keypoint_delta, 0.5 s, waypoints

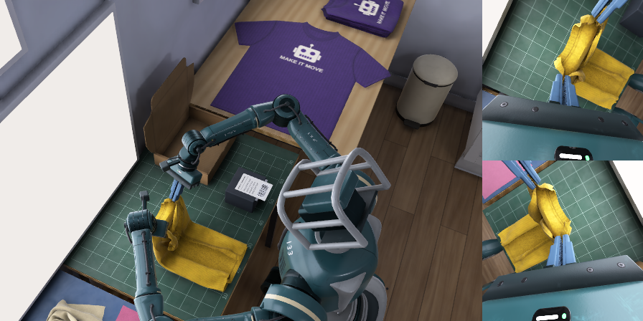R -131 1395 917, -30 89 -35, -76 0 65, 3. L -187 1402 796, 5 91 41, 99 1 -14, 4. Base. Camera 1579, 5 79 61, 100 -6 0

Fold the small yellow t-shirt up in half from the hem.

R549488479521502495523502482 L544492478519498493530499500 B500500500
